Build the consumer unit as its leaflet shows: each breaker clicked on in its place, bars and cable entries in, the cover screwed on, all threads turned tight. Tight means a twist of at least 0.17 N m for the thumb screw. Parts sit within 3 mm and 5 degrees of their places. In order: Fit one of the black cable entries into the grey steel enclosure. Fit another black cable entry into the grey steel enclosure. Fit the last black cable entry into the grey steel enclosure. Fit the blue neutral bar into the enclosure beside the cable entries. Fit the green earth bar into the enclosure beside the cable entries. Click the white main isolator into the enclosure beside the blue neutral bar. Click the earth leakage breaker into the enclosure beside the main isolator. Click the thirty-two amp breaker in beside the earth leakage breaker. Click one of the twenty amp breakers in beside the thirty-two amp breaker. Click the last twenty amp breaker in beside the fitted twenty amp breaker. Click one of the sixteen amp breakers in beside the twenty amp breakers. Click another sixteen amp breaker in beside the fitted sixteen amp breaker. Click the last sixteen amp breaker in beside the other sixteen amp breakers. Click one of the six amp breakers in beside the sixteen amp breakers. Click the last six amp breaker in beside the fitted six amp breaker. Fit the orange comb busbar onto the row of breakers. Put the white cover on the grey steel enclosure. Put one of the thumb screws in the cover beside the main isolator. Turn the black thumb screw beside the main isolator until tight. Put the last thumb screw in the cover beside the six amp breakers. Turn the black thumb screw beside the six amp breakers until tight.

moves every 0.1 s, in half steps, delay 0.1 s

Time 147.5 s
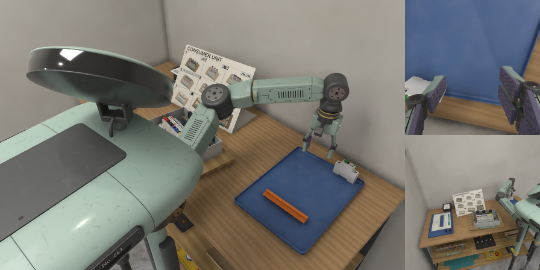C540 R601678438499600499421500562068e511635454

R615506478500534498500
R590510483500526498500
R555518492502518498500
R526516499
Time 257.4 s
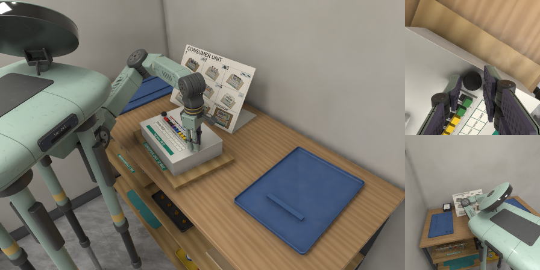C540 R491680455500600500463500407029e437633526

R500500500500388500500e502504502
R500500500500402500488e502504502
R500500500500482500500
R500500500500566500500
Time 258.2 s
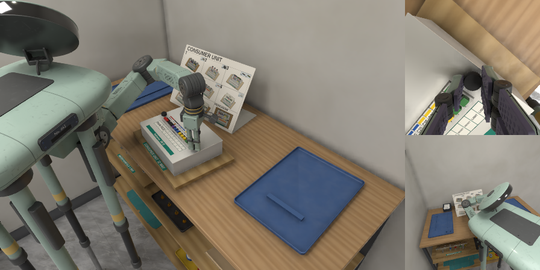C540 R491680455500600500459500409023e440640527

R500500500500612500500e498498500
R500500500500594500510e496492500
R500500500500516500506
R500500500500436500500
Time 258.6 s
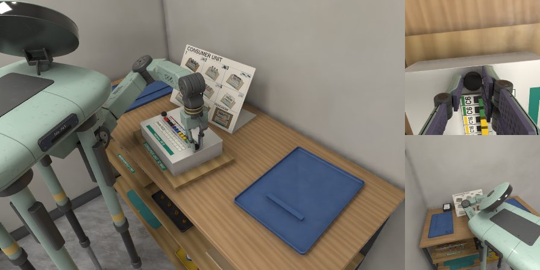C540 R491680455500600500410500456027e440640527

R498500500500396500500
R500500500500390500500e486476497
R500500500500390500500e500502500
R500500500498390500500e498500500
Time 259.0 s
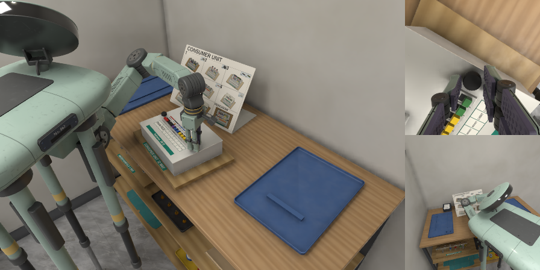C540 R491680455500600500464500407029e436632526

R500500500500388500500e500502502
R500500500500404500488e498496500
R500500500500484500500
R500500500500566500500
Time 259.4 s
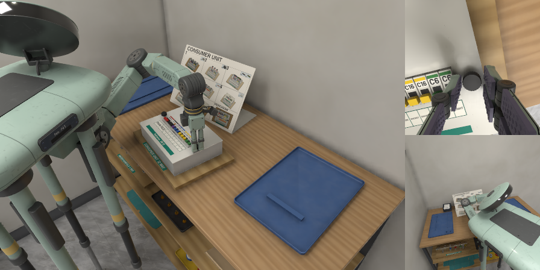C540 R491680455500600500533500406027e436632526

R500500500500604500500
R500500500500610500500
R500500500500612500492e512522501
R500500500500612500500e500500500
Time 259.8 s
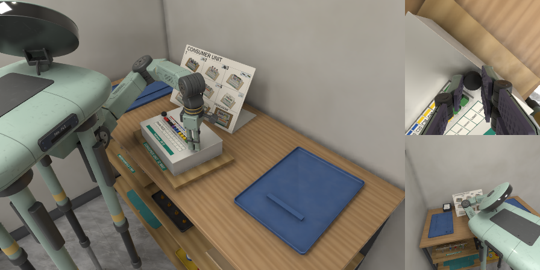C540 R490680455500600500460500409023e440640527

R500500500500610500500e500502500
R500500500500594500510e496490498
R500500500500518500506e482464496
R500500500500434500500
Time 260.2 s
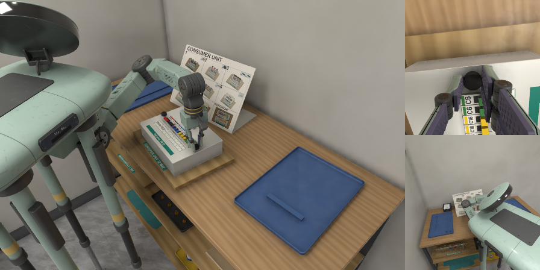C540 R491680455500600500410500457025e440640527

R500500500500396500500e485468494
R500500500500392500500e492484497
R500500500498388500500e500500500
R500500500498390500500e498500500
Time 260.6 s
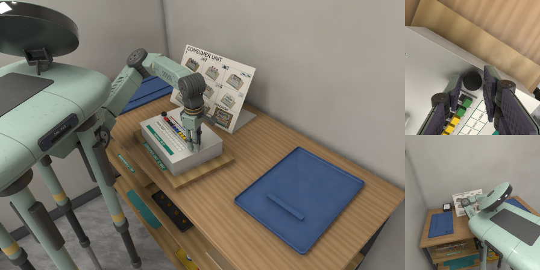C540 R491680455500600501464500407029e436632526

R500500500500390500500e500500500
R500500500500402500488e500500500
R500500498500476500500e510518503
R500500500500554500500
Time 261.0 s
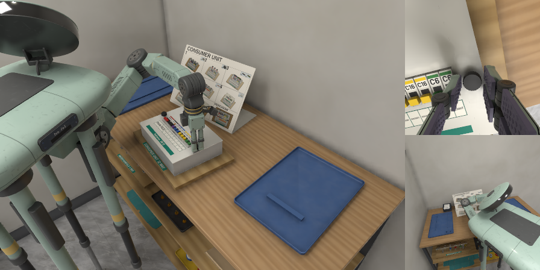C540 R491680455500600500533500406027e436632526

R500500500500592500500
R502500500500600500500
R502500498500602500500e510516501
R500500498500600500493e504506500
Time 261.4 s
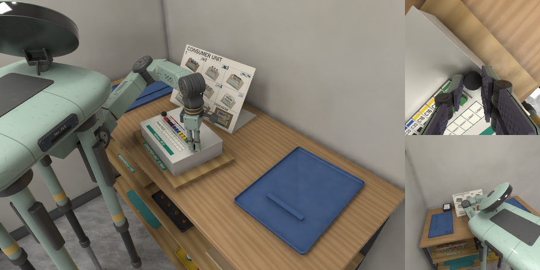C540 R490680455500600500467500406023e440640527

R500500498500598500500e500500500
R500500498500592500500
R500500498500558500500
R500500498500522500500
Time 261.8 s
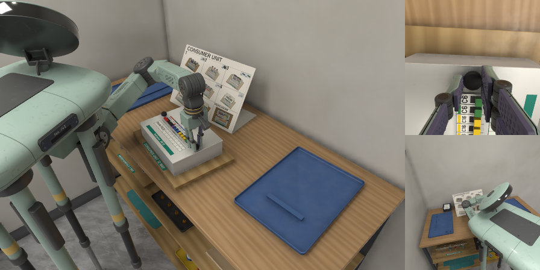C540 R490680455500600500415500447023e441642527

hold
hold
R500500500500458500510
R500500500500416500506
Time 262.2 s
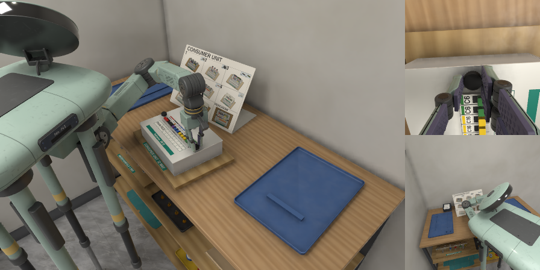C540 R490680455500600500415500447023e442643527

R500500500500402500500
R500498500500400500500
R500498500500402500500e484472496
R500500500500402500500e492490501
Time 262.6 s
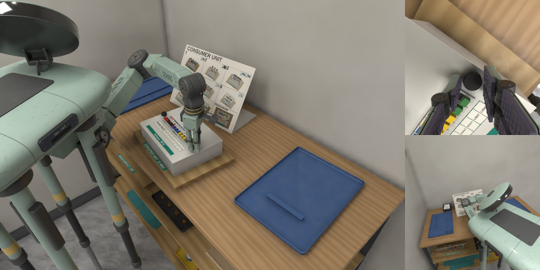C540 R490680455500600501472500404029e437633526

R500500500500400500500e502506504
R500500500500414500488e500502502
R500500500500490500500
R500500500500568500500
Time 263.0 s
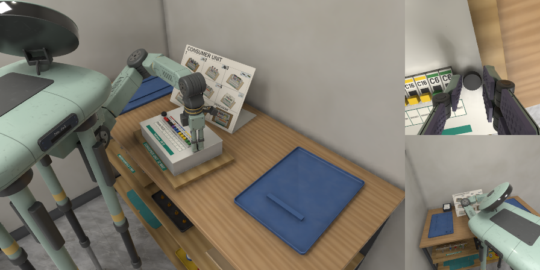C540 R490680455499600500533500406024e436633526

R500500500500604500500
R500500500500612500500e515534506
R500500500498610500492e508520503
R500500500498610500500e500502500
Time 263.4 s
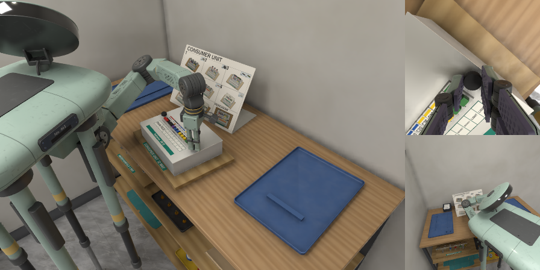C540 R490680455500600500460500408023e440640527

R500500500500612500504e504510502
R500500500500596500510e496496502
R500500500500518500506e482468498
R500498500500434500500
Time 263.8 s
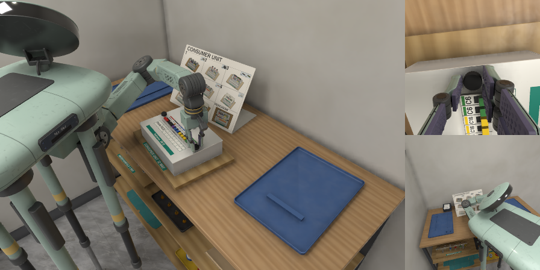C540 R491681455500600500410500457029e440640527

R500498500500396500500e477456494
R500500500500390500500e488478497
R500500500500388500500e498498502
R500500500500388500500e498498502
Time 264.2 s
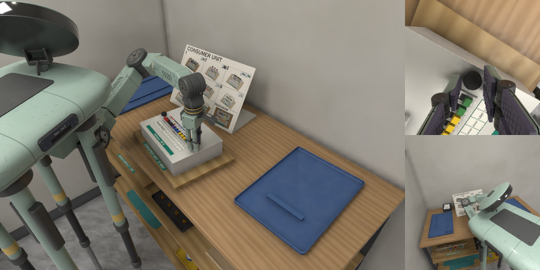C540 R490680455500600500464500407029e436632526

R500500500500390500500e500502502
R500500500500404500488e496496500
R500502500500476500500
R500500500500556500500
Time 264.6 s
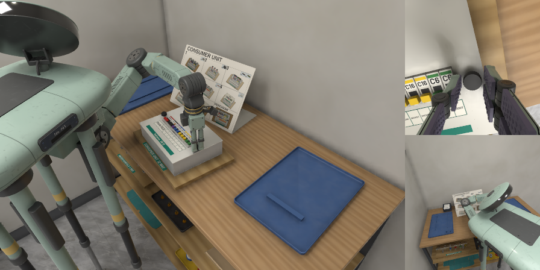C540 R491680455500600500533500406028e436632526

R500500500500592500500
R500500500500600500500e525550507
R500500500500600500500e516530504
R500500500498600500492e504512502
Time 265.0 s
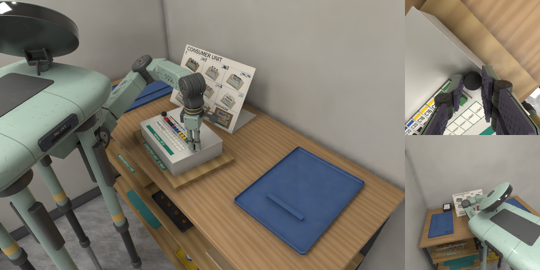C540 R490680455500600500468500405023e440639527

R500500500498600500500e498502502
R500500500500594500500e500500500
R500500500500560500500
R500500500500526500500
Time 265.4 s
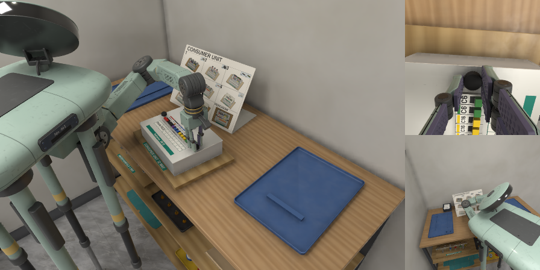C540 R491680455500600500416500446023e440640527

hold
R500500500500504500504
R500500500500504500510
R500500500500502500508
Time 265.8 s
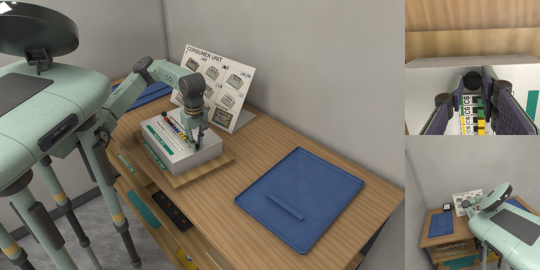C540 R491680455500600500414500450024e441641527

hold
hold
R500498500
R500484500
R498466500
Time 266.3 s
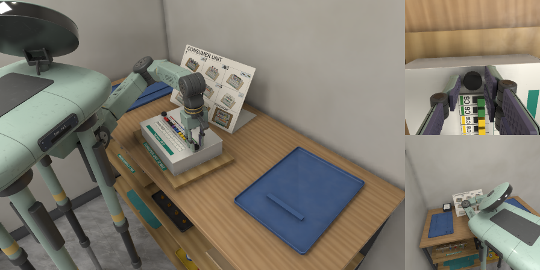C540 R491680455500600500413500450031e441641527

R484440500
R468418501500500500539
R450418501
R438428499500498500500
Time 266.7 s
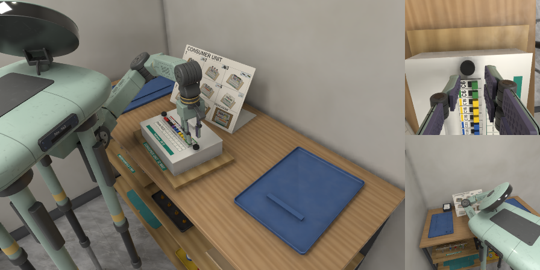C540 R487668455500600500413500450031e438635526

R446450500
R462468500
hold
R496496500
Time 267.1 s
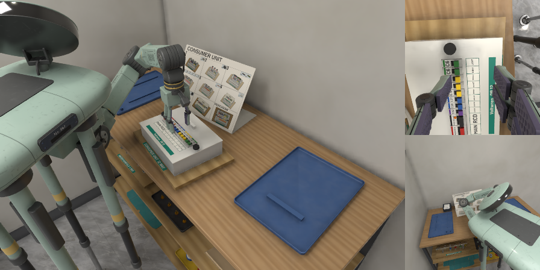C540 R476656455501600500414500450058e432629526

hold
hold
hold
hold
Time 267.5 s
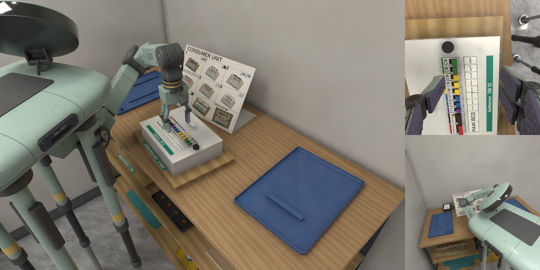C540 R475655455500600500414500450070e432629526

hold
hold
hold
hold
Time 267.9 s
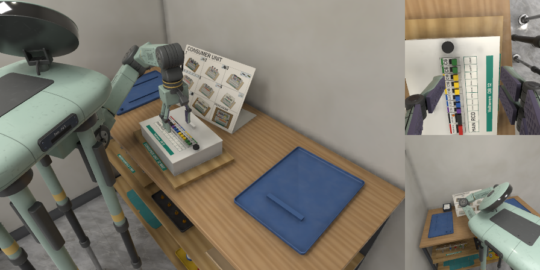C540 R475656455500600500414500450070e432629526

hold
hold
hold
hold
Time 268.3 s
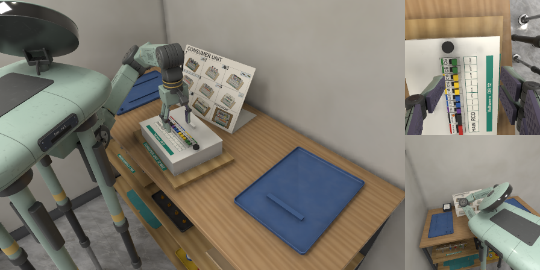C540 R475656455500600500414500450070e432629526

done
